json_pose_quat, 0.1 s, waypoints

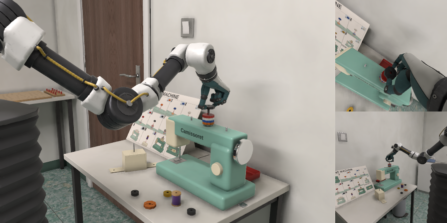R 579 -454 294, 2 14 -99, 96 -28 -1, 22, tips 17 21 107, 17 72 108, 6 44 64, -10 42 57, -22 41 52. Base. Camera -429 -879 559, 84 49 -24, 51 -86 1
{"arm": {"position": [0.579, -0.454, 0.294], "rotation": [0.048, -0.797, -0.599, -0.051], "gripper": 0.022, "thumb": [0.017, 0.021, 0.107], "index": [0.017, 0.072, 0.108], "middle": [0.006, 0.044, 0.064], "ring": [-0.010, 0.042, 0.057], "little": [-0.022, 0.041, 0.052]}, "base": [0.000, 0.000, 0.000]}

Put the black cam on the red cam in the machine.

{"arm": {"position": [0.578, -0.455, 0.288], "gripper": 0.008, "thumb": [0.017, 0.024, 0.105], "index": [0.018, 0.068, 0.106]}}
